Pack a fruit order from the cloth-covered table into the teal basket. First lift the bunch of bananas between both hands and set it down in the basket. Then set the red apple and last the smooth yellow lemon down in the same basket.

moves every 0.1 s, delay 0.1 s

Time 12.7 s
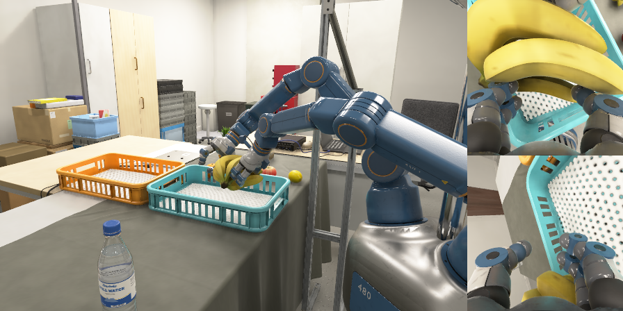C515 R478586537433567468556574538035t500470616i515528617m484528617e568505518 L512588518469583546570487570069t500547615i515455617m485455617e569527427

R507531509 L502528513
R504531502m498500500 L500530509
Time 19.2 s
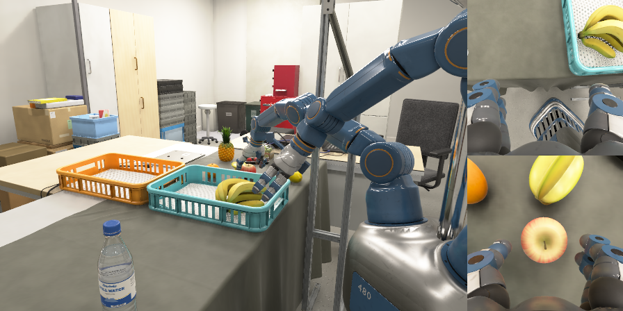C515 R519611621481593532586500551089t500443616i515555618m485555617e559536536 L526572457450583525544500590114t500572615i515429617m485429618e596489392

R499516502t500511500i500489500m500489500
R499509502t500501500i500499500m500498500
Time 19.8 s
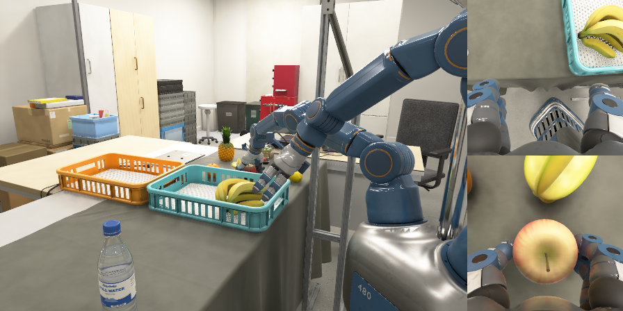C515 R518619622481593533586500551068t500454616i515545618m485543617e559542538 L526572457450583525544500590114t500572615i515429617m485429618e596489392

Rt500512498i500488498m500491499
Rm500490499
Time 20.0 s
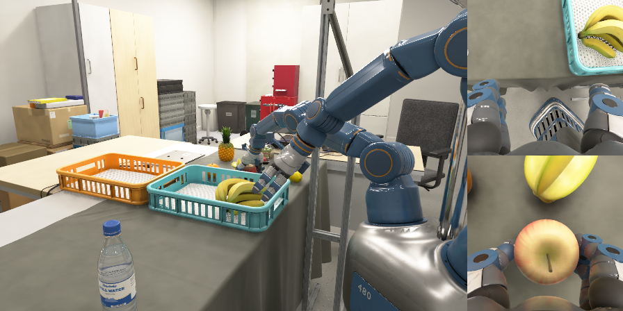C515 R518619622481593533586500551066t500455615i515545618m485542617e559542538 L526572457450583525544500590114t500572615i515429617m485429618e596489392

hold
Ri499488499
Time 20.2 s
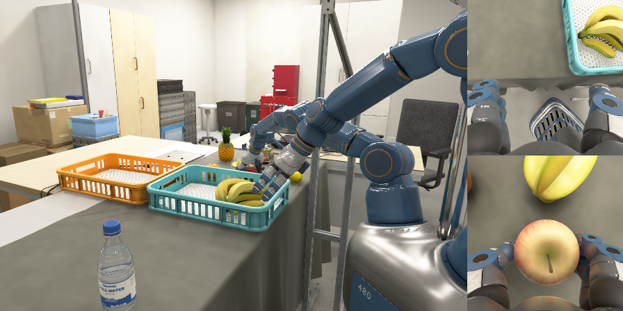C515 R518619622481593533586500551065t500456615i516545617m485541617e559542538 L526572457450583525544500590114t500572615i515429617m485429618e596489392

hold
R500497500
R499489499
R498478498500499500500
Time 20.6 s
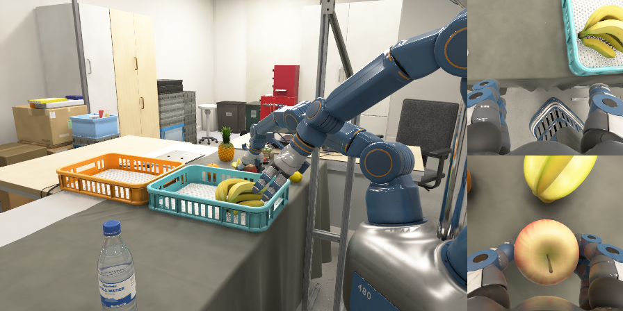C515 R518618622481593533586500551065t500455615i515545618m484541617e559542538 L526572457450583525544500590114t500572615i515429617m485429618e596489392

R495466495500498500500
R492457492500497500500
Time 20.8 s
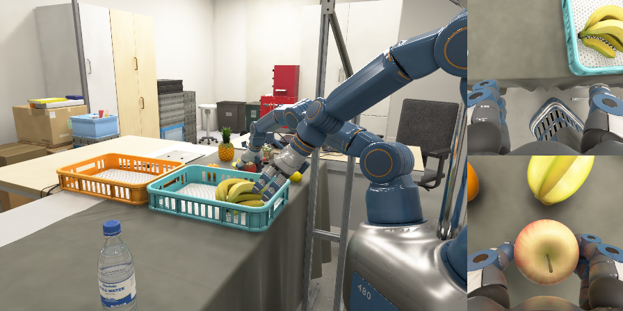C515 R518614622481593533586500551065t500455616i515545618m484541617e559540537 L526572457450583525544500590114t500572615i515429617m485429618e596489392

R489452489500496500500
R486452485500495500500
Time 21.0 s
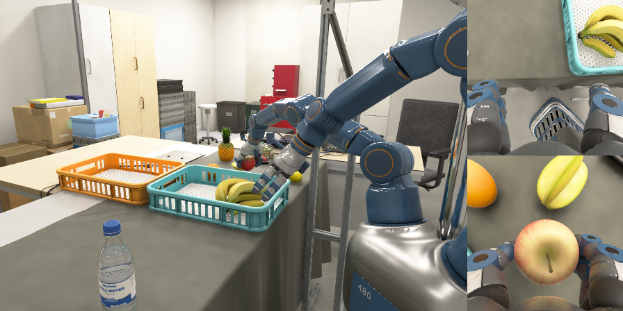C515 R516605620480593532585500553065t500455616i515545618m484541617e559534535 L526572457450583525544500590114t500572615i515429617m485429618e596489392

R480458479500493500500
R474466473500492500500
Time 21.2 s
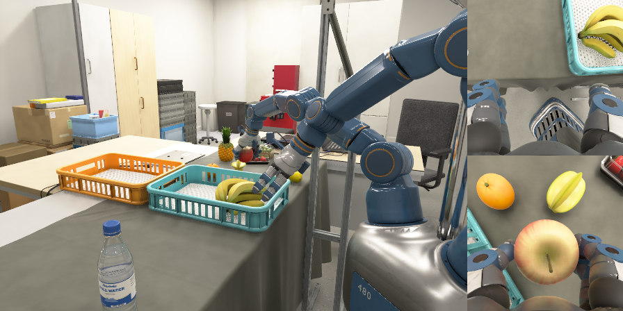C515 R513594617479592532583500556065t500455616i515545618m484541617e559529532 L526572457450583525544500590114t500572615i515429617m485429618e596489392

R468478468500491500500
R464488465500491500500
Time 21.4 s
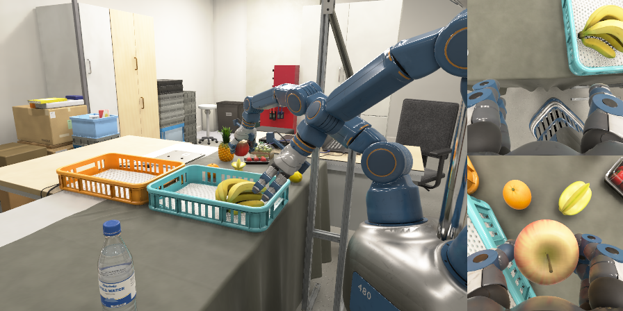C515 R507587611477592530579500561065t500455616i515545618m484541617e558524528 L526572457450583525544500590114t500572615i515429617m485429618e596489392

R463495463500491500500
R463498463500491500500
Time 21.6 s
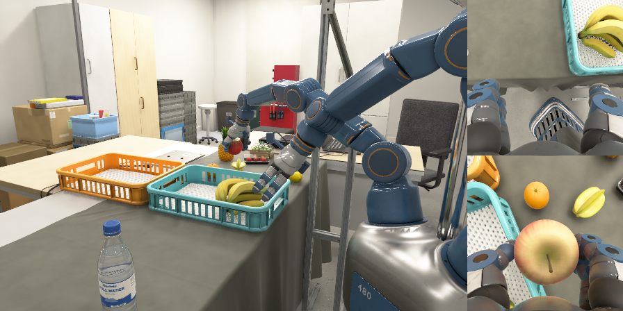C515 R497584601474592528573500568065t500455616i515545618m484541617e555521522 L526572457450583525544500590114t500572615i515429617m485429618e596489392

R463499463499490500500
R463500463499490500500
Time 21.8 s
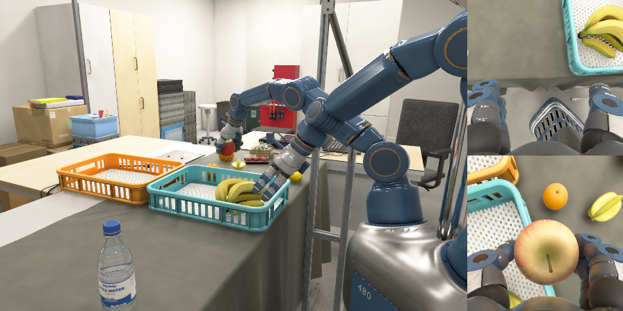C515 R491584595473592527570500572065t500455616i515545618m484541617e553520521 L526572457450583525544500590114t500572615i515429617m485429618e596489392

R463501463500491500500
R463503464500491501500
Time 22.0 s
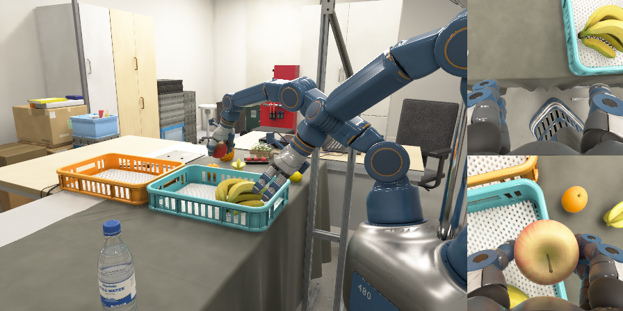C515 R483584587471593524564500577065t500455616i515545618m484541617e551521518 L526572457450583525544500590114t500572615i515429617m485429618e596489392

R467512467500492501500
R474522473500494500500
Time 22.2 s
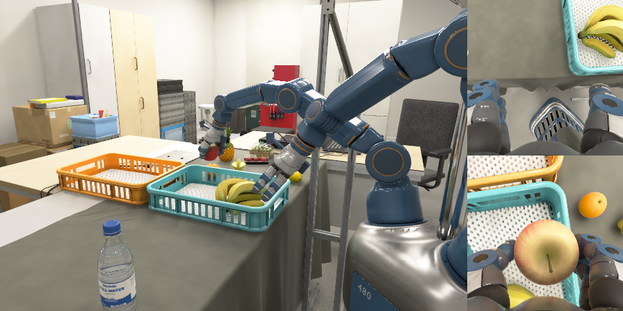C515 R474585579469592522558500581065t500455616i515544618m484541617e547522515 L526572457450583525544500590114t500572615i515429617m485429618e596489392

R482531482500496500500
R489537489
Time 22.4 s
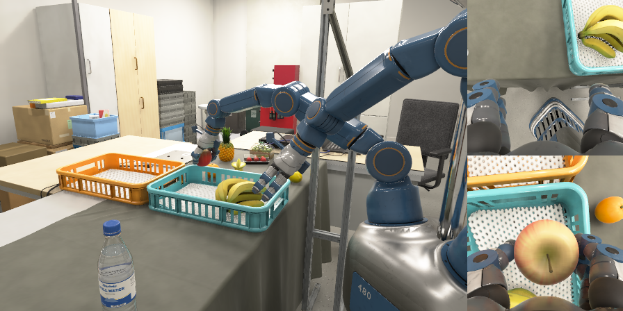C515 R467591571468592520554500584065t500455616i515544618m484541617e543526512 L526572457450583525544500590114t500572615i515429617m485429618e596489392

R495540494
R497539497m502491499
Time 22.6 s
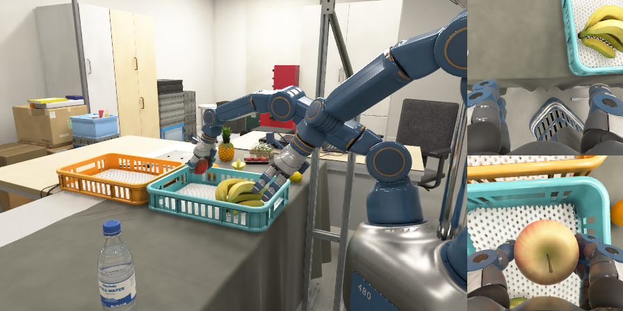C515 R465598570468592520553500585065t500455616i515544618m484541617e542528512 L526572457450583525544500590114t500572615i515429617m485429618e596489392

R499531498
R499522498
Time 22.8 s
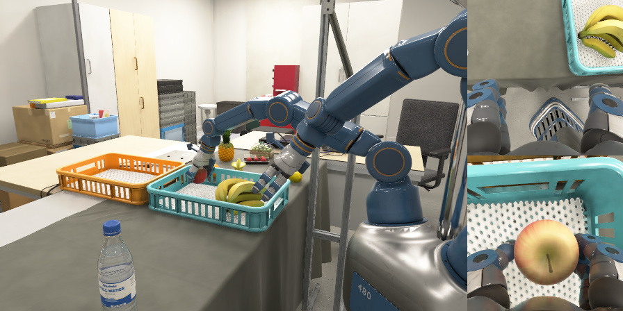C515 R465607569468592520553500585065t500455616i515544618m484541617e540532513 L526572457450583525544500590114t500572615i515429617m485429618e596489392

R500516499
R500513500
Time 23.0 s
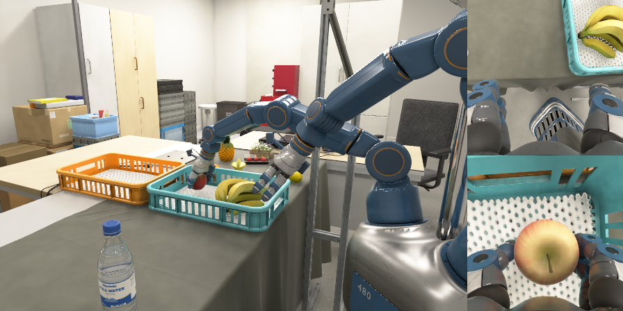C515 R464612569468592520553500585065t500455616i516544618m485541617e539535513 L526572457450583525544500590114t500572615i515429617m485429618e596489392

R501507501
hold
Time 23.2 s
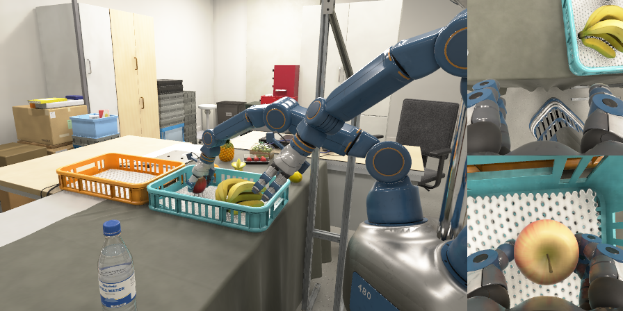C515 R464616569468592520553500585065t500455616i516544618m485541617e539537513 L526572457450583525544500590114t500572615i515429617m485429618e596489392

R501500500
hold
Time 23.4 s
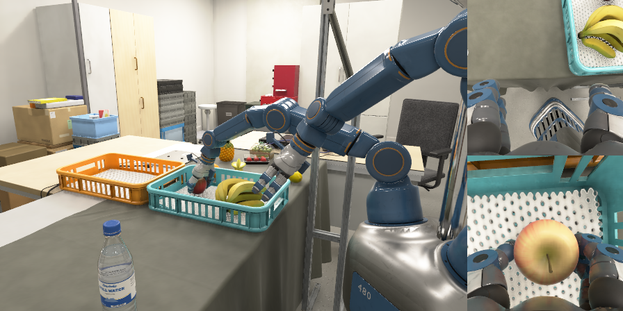C515 R464616569467592520553500585065t500455616i516544618m485541617e539537513 L526572457450583525544500590114t500572615i515429617m485429618e596489392

Rt500509499i499491499m500493499
Rt500503500i500497500m500498500
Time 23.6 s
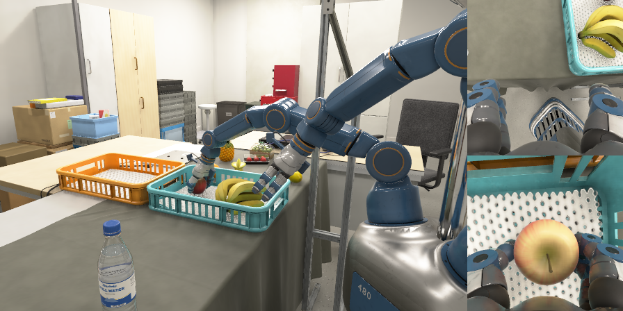C515 R464616569467592520553500585065t500455616i516544618m485541617e539537513 L526572457450583525544500590114t500572615i515429617m485429618e596489392

Rt500499500i500501500m500501500
Rt500499500i500501500m500501500
Rt500498500i500502500m500502500
Rt500498500i499502500m500502500
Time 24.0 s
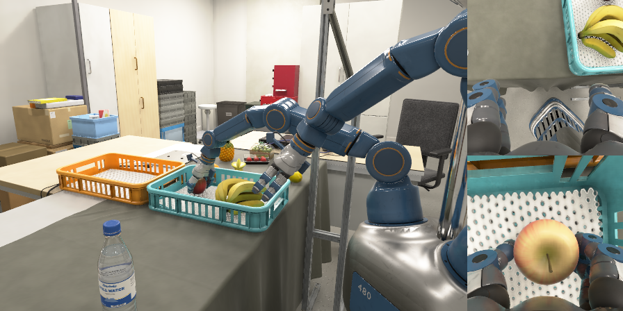C515 R464616569467592520553500585068t500454616i516546618m485543618e539537513 L526572457450583525544500590114t500572615i515429617m485429618e596489392

Rt500495500i499506500m500508500
Rt500491500i499509500m500510500
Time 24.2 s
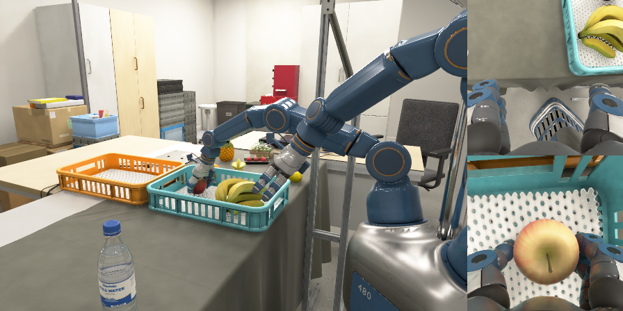C515 R464616569467592520553500585071t500452616i516547618m485544618e539537513 L526572457450583525544500590114t500572615i515429617m485429618e596489392

R500500500t500493500i499506500
hold
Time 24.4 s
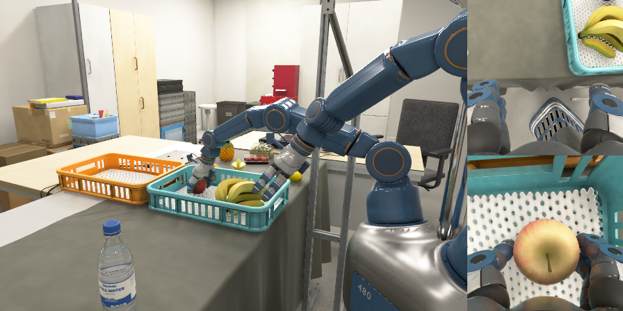C515 R464616569468592520553500585077t500449616i516550618m485548618e539537513 L526572457450583525544500590114t500572615i515429617m485429618e596489392

R500498500t500499500
R501490499
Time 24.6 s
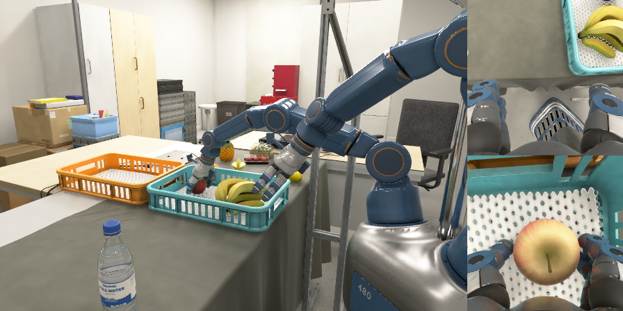C515 R464616569468592520553500585085t500445616i515553618m485552618e538537513 L526572457450583525544500590114t500572615i515429617m485429618e596489392

R502479499
R503468498
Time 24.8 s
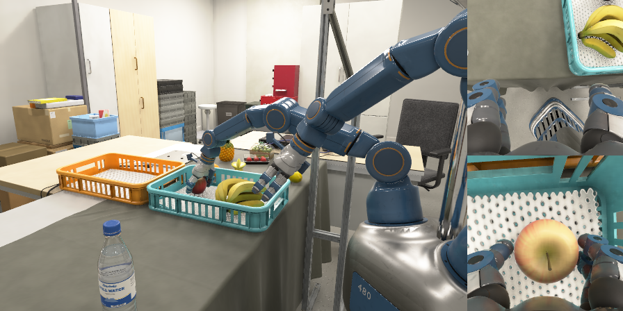C515 R464615569467592520553500585085t500445616i515553618m485553618e539536513 L526572457450583525544500590114t500572615i515429617m485429618e596489392

R504460498
R508455499500500499500
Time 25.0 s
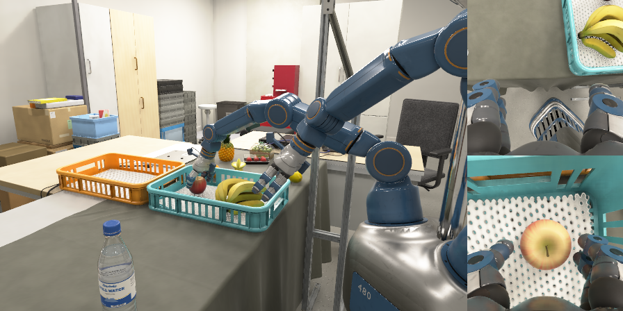C515 R465608568467592520553500585085t500445616i515553618m485553618e540532512 L526572457450583525544500590114t500572615i515429617m485429618e596489392

R515455502500501498500
R528468508499504497500
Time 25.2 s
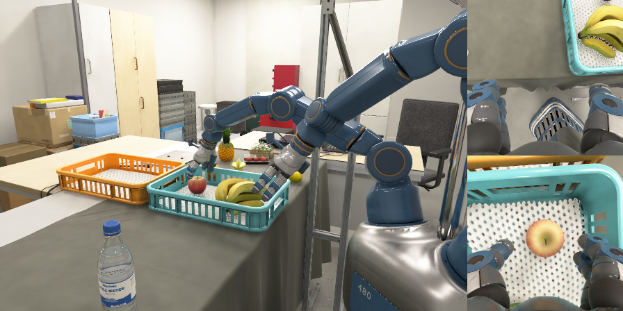C515 R467598568468592520553500585085t500445616i515553618m485553618e542526511 L526572457450583525544500590114t500572615i515429617m485429618e596489392

R542485515499507496500t500503500i500499500m500498500
R547497518499508495500t500506500i500496500m500496500
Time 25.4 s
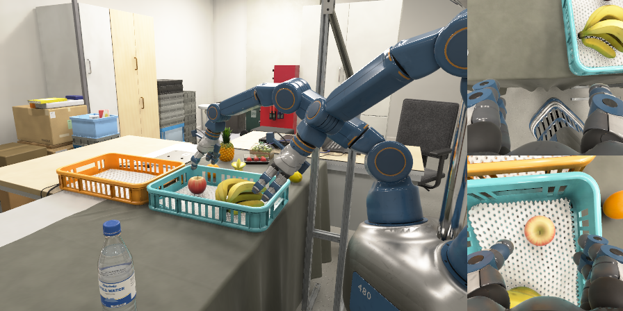C515 R472590570470593521555499583085t500445616i515553618m485553618e546520510 L526572457450583525544500590114t500572615i515429617m485429618e596489392

R548503519499509495500
R548505519499509495500m500495500
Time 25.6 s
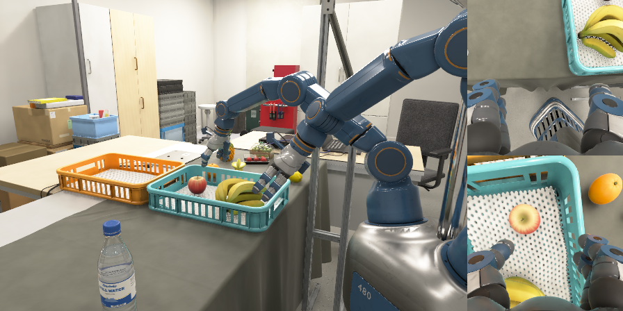C515 R483590573475594522560498580082t500447616i515553618m485552618e550515511 L526572457450583525544500590114t500572615i515429617m485429618e596489392

R549505519499509494500t500501500i500500499m499500500
R549505519498508494500t500504500i500498500m500498500
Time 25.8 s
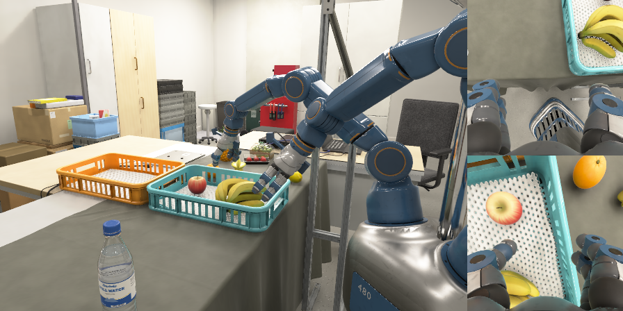C515 R496591579481595523567495574076t500451616i515550618m485549618e555511512 L526572457450583525544500590114t500572615i515429617m485429618e596489392

R548506519498508494500t500501500
R548505519499509495500t500503500
